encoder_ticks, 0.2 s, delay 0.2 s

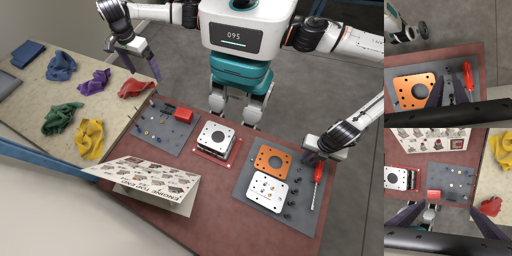R joints 114 59 -81 108 -68 113 -125, 382 -285 359, 0 0 -100, 0 -100 0, 128. L joints 85 89 -104 116 81 -73 28, 336 436 62, 0 0 -100, 0 100 0, 24. Torso joints 380. Base. Camera 724 209 866, -35 -34 -88, -47 87 -15
3345,2719,1126,3275,1279,3339,621,128,3017,3064,869,3367,2973,1213,2367,24,380,0,0,2048

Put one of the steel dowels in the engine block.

3346,2719,1126,3276,1279,3339,622,128,3005,3070,862,3365,2967,1228,2361,24,380,0,0,2048
